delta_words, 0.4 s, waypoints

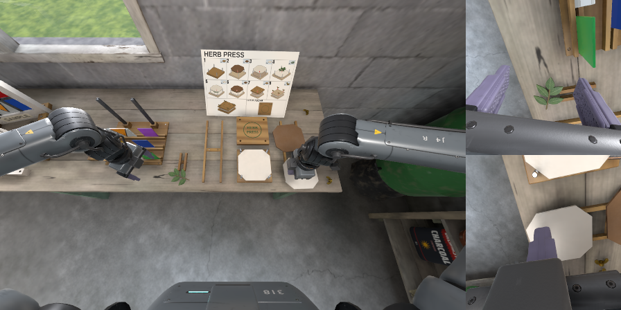R 233 597 163, 1 100 0, 0 0 100, 0. L -354 598 183, 0 100 0, 39 0 92, 87. Base. Head 0 69. Camera 729, 0 93 36, 100 0 0

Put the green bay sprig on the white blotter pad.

R left 4 away 1 tipaway 0 L left 4 up 1 away 1 tipaway 0 B496470500 E499500
